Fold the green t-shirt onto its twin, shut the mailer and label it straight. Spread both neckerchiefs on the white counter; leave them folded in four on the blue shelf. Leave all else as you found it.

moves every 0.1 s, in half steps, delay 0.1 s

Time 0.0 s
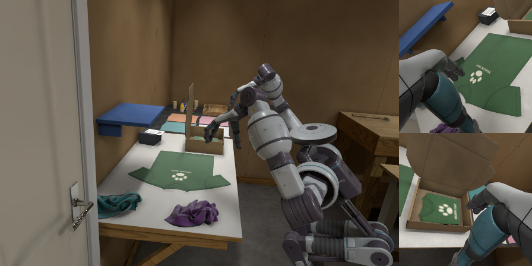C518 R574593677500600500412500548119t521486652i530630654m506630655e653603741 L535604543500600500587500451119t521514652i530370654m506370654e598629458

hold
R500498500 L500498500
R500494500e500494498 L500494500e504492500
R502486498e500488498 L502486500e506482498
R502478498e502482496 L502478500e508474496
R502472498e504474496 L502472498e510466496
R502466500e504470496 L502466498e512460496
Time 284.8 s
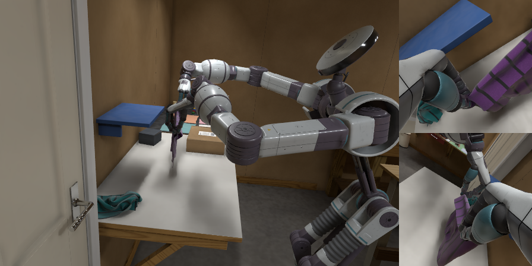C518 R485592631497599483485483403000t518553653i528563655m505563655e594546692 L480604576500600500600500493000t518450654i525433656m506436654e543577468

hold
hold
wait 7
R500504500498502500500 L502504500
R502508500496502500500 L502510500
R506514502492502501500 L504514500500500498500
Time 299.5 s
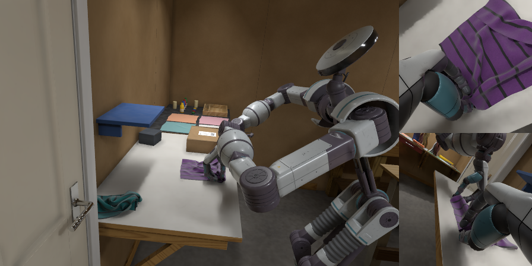C518 R553658617480588457464453420012t521543653i530577655m506574653e655574716 L536658564537593497592463494020t521463653i530421655m506423653e557609450

Rt500497500m500503501 Li500499500
hold
Ri500499500
hold
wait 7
R502494504 L500494498
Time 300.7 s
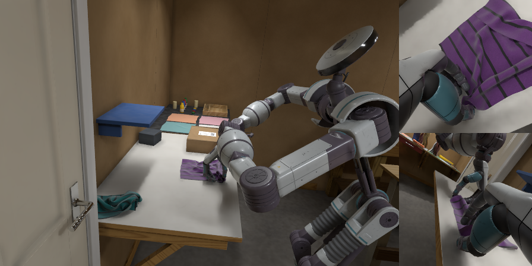C518 R553658617480588457464453420027t522535653i530581655m506582655e655574716 L536658564537593497592463493033t521469653i530415654m506416654e557609450

R503486508 L500488498500500502500
R503476512502500500500 L500480498
R503470516504500498500 L500476496500500504500
R499462518506506496500 L500472494500502506500
R491454519510510493500 L499470492502506506500
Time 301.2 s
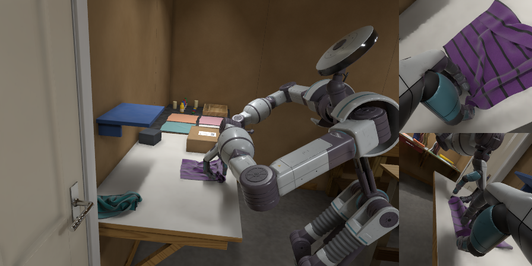C518 R553653620481589459463454419027t522535653i530581655m506582655e658571717 L535654563535594497593465493033t521469653i530415654m506416654e557608449

R485452519514512493500 L501468490503508508500
R479452518516512493500 L501468486501510508500
R475456514516512493500 L501470484501510508500
R471460510513514491500 L501472484503510508500
R466466504513514491500 L503474482503512508500e506478470
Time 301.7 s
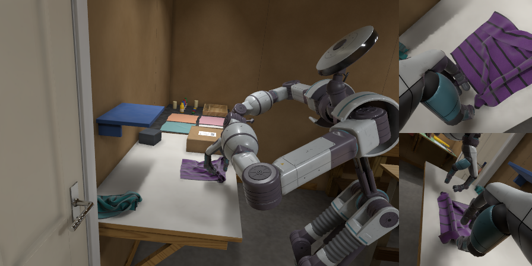C518 R549641625483594472452467419026t522535653i530581655m506582655e661567717 L535645560528596496595472485033t521469653i530415654m506416654e557604445

R464468501513514491500 L502474476501512508500
R462472499511514491500 L500474474501510508500
R458472499511514491500e458494497 L500474472503510508500
R452474501513514491500 L502476470503510508500
R448474502513514491500 L504478468503510508500
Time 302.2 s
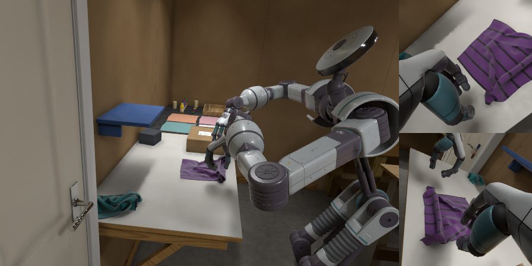C518 R539634626489598483440480423026t522535653i530581655m506582655e654567717 L536639553520598495595480475033t521469653i530415654m506416654e559599436

R452480499512514493500 L502482472503510508500
R460488501510510495500 L500486474500508506500
R468492500508508495500 L503490480500506504500
R476494502506506496500 L503492486500504502500
R488496501 L501496492
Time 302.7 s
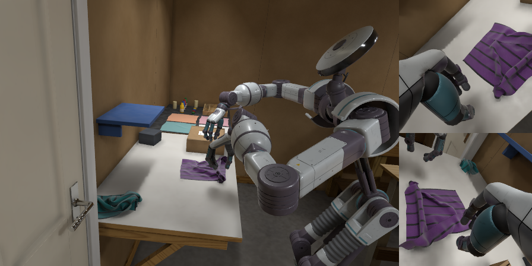C518 R528630627494600493431491428026t522535653i530581655m506582655e641566715 L536635547513599495594486468033t521469653i530415654m506416654e564596427

L500498496500502500500
R500500500
hold
R498500498t500498500i500502500m500502500 Lt500502500i500498500m500497500
R493500492500498500500t500494500i500506500m500505500 L500502504502502502500t500504500i500495500m500495500
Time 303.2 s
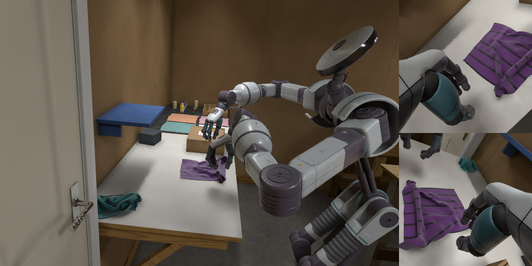C518 R527629627494600494431492428027t522535653i530581655m506582655e639566714 L536634546513599495593486467033t521469653i530415654m506416654e565596426

R489500485500494500500t500492500i500508500m500507500 L502502506504506504500t500504500
R484502477502492500500 L505502508504510506500
R480502469502490500500 L505502508507514508500m500499500
R475502462502486498500t500499500 L505504512509516511500e515502483
R471504458502484498500 L505506512509518513500
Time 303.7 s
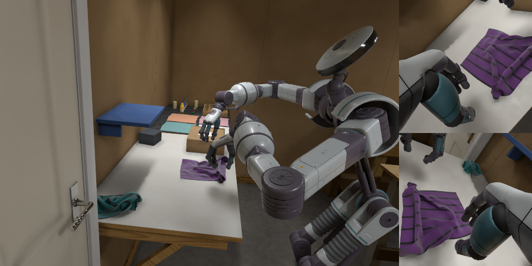C518 R523630621495600495435493424042t522527653i530590655m506589655e633567713 L537635548508600498591492459041t521473653i530411654m506411654e566597424

R469506452504482500500 L505506514509522513500
R466510448504480500500e430502473 L507508516511524513500
R466508446502480498500 L507508518513524515500
R466510448502480498500 L507510516513524515500
R468512448504480498500 L507510516513526515500
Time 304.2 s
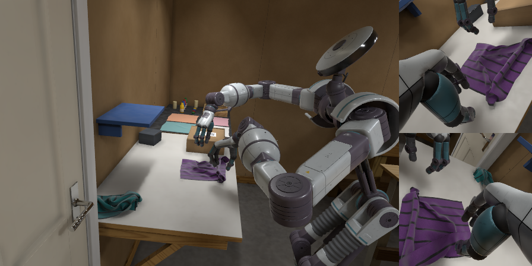C518 R515631609498600496450496414043t521527653i530590655m506589655e616568706 L538637552495600507581508441042t521473653i530410654m506411654e571599419

R468514448504480500500 L507512516513526515500
R468514448504480500500 L505512516513524515500
R470516450502480498500e439504460 L505514516513524515500
R472516450502480498500e441506458 L503514516513524515500
R471516452502482500500 L503514514515524515500
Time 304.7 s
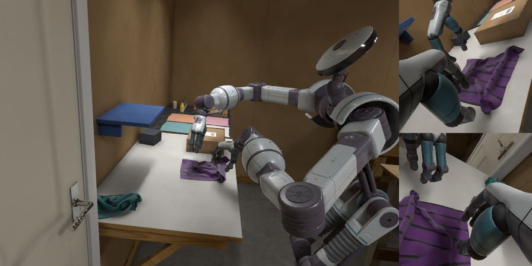C518 R507636595500600499467499406043t521526653i530590655m506589655e599571696 L539639557485597519563525427042t521473653i530410654m506411654e577603414

R473520452502484500500 L503516514517526511500
R475524454502484500500 L501518514517526509500e521496480
R477530454500484500500 L499518516519526509500e515494485
R477534456500486500500 L501518516519524507500
R479538459500488500500 L501522512516522505500
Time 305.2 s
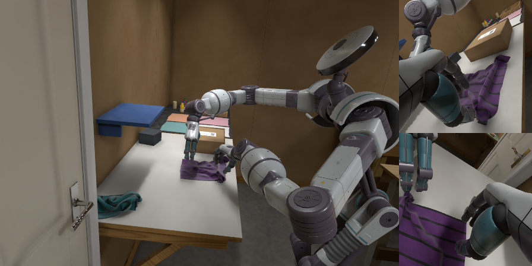C518 R500642583500600500481500402043t521526653i530590655m506589655e585575685 L539643562481591537542541419042t521473653i530410654m506411654e583603409

R479534463500488502500 L499518512515522507500
R484532469500488502500 L501516510512520505500
R488526473500490502500 L501514510512516503500
R491520481500494500500e485504481 L501510508510512503500
R493516486500496500500 L500508506506508504500
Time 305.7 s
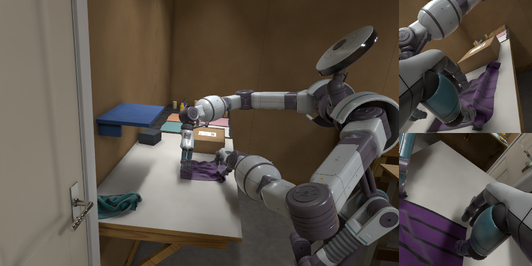C518 R496650574500600500492500400043t521527653i530590655m506589655e577581675 L540647566484585550526553419042t521473653i530410654m506411654e582600408

R495506492 L500504502
R502504496 L500502500500502500500
L500500500
hold
R500502500
